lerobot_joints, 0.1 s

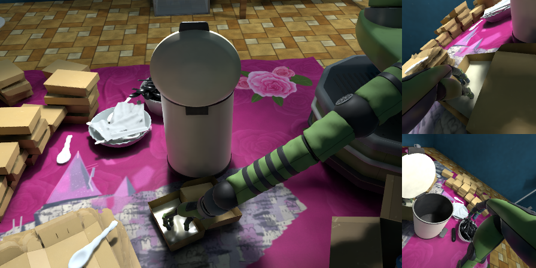R joints -79 32 -80 125 39 15 -31, 550 -182 599, 0 0 -100, 100 0 0, 118, tips 15 -28 141, 23 110 144, 6 110 144. L joints 30 106 31 24 -25 19 -52, 793 325 17, 2 -1 -100, -94 33 -2, 37, tips 20 -59 143, 23 -110 144, 6 -113 143. Torso joints 15. Camera 790 982 973, -4 -76 -65, -100 7 -2
{"right_j1.pos": -79.1, "right_j2.pos": 32.4, "right_j3.pos": -80.5, "right_j4.pos": 125.1, "right_j5.pos": 39.1, "right_j6.pos": 14.8, "right_j7.pos": -30.7, "right_grip.pos": 100, "right_thumb_x.pos": 15.1, "right_thumb_y.pos": -27.7, "right_thumb_z.pos": 140.8, "right_index_x.pos": 23.2, "right_index_y.pos": 110.2, "right_index_z.pos": 143.8, "right_middle_x.pos": 6.2, "right_middle_y.pos": 110.4, "right_middle_z.pos": 143.8, "left_j1.pos": 30.1, "left_j2.pos": 106.2, "left_j3.pos": 31.2, "left_j4.pos": 24.4, "left_j5.pos": -25.0, "left_j6.pos": 18.6, "left_j7.pos": -51.8, "left_grip.pos": 31, "left_thumb_x.pos": 19.8, "left_thumb_y.pos": -59.3, "left_thumb_z.pos": 142.8, "left_index_x.pos": 23.0, "left_index_y.pos": -110.3, "left_index_z.pos": 143.9, "left_middle_x.pos": 6.0, "left_middle_y.pos": -112.6, "left_middle_z.pos": 143.4, "t1.pos": 15.1}

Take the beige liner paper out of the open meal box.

{"right_j1.pos": -79.1, "right_j2.pos": 32.4, "right_j3.pos": -80.5, "right_j4.pos": 125.1, "right_j5.pos": 39.1, "right_j6.pos": 14.9, "right_j7.pos": -30.6, "right_grip.pos": 100, "right_thumb_x.pos": 15.1, "right_thumb_y.pos": -27.7, "right_thumb_z.pos": 140.8, "right_index_x.pos": 23.2, "right_index_y.pos": 110.1, "right_index_z.pos": 143.8, "right_middle_x.pos": 6.2, "right_middle_y.pos": 110.4, "right_middle_z.pos": 143.8, "left_j1.pos": 31.3, "left_j2.pos": 105.9, "left_j3.pos": 32.0, "left_j4.pos": 26.3, "left_j5.pos": -25.0, "left_j6.pos": 17.0, "left_j7.pos": -53.0, "left_grip.pos": 35, "left_thumb_x.pos": 18.9, "left_thumb_y.pos": -54.0, "left_thumb_z.pos": 144.6, "left_index_x.pos": 23.1, "left_index_y.pos": -110.1, "left_index_z.pos": 143.9, "left_middle_x.pos": 6.1, "left_middle_y.pos": -110.9, "left_middle_z.pos": 143.8, "t1.pos": 14.8}
